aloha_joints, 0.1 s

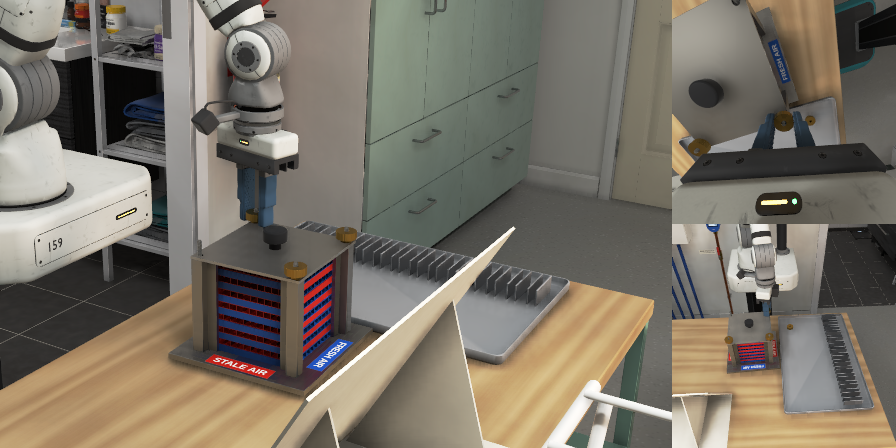R joints -9 17 129 0 35 111, 447 62 155, -1 0 -100, -98 21 1, 26. Torso joints 599. Base. Camera 1181 -1059 643, -45 82 -35, 87 49 3
[-0.158, 0.292, 2.245, -0.003, 0.611, 1.944, 0.23, 0.599, 0.000, 0.000, 0.000]

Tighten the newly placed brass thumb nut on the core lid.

[-0.160, 0.289, 2.250, -0.011, 0.607, 2.452, 0.19, 0.599, 0.000, 0.000, 0.000]
